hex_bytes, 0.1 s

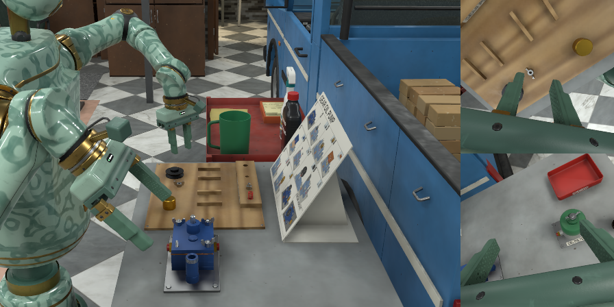R -110 418 719, 68 73 0, -12 12 -99, 110. L -131 618 1446, 7 100 1, -76 6 -65, 36. Base. Camera 763, 0 40 92, 100 -1 0

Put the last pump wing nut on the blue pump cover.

8008008008008008000007977BC8D781380F59FABF800800800
